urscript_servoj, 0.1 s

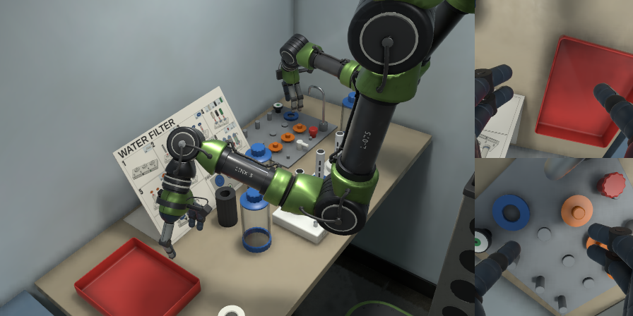R joints 6 19 76 -22 -64 -147, 623 -315 909, -7 -2 -100, -81 58 5, 65, tips 0 -42 145, 12 41 147, -12 40 147. L joints 20 2 109 -38 -100 -110, 433 410 970, 1 -4 -100, -16 99 -4, 79, tips 0 49 146, 12 -48 147, -12 -48 147. Torso joints 744. Base. Camera -190 897 1774, 53 -59 -60, -77 -63 -6
servoj([0.0977, 0.3307, 1.3286, -0.3855, -1.1238, -2.5728]) # right
rq_move(123) # right
set_thumb([0.000, -0.042, 0.145]) # right
set_index([0.012, 0.041, 0.147]) # right
set_middle([-0.012, 0.040, 0.147]) # right
servoj([0.3422, 0.0267, 1.9030, -0.6571, -1.7466, -1.9268]) # left
rq_move(95) # left
set_thumb([0.000, 0.049, 0.146]) # left
set_index([0.012, -0.048, 0.147]) # left
set_middle([-0.012, -0.048, 0.147]) # left
set_torso([0.744])
set_base([0.000, 0.000, 0.0000])

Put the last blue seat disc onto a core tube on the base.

servoj([0.1706, 0.4393, 1.0577, -0.3986, -0.9377, -2.4933]) # right
set_thumb([0.000, -0.041, 0.145]) # right
set_index([0.012, 0.042, 0.147]) # right
set_middle([-0.012, 0.042, 0.147]) # right
servoj([0.3426, 0.0261, 1.9040, -0.6571, -1.7467, -1.9274]) # left
rq_move(94) # left
set_base([0.000, 0.000, 0.0001])
